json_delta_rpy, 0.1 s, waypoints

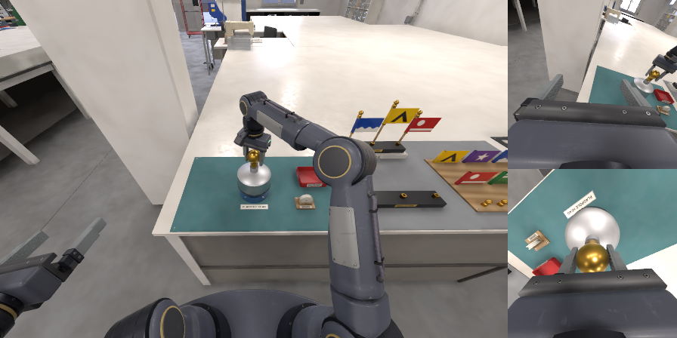R 569 -1 197, 0 0 -100, 44 90 0, 53. L 211 358 334, 96 10 -28, 15 -97 17, 110. Base. Head 0 45. Camera 52 0 666, 71 0 -71, 0 -100 0

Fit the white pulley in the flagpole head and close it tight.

{"right": {"position": {"x": 0.8, "y": 0.5, "z": -0.3}, "rotation": {"roll": 0.1, "pitch": 0.1, "yaw": 41.2}, "grip": 0.39}, "left": {"position": {"x": 0.2, "y": -0.1, "z": 0.0}}, "base": {"forward": -0.1, "left": 0.8, "turn_left": 0.0}, "head": {"pan": 0.2, "tilt": -0.1}}
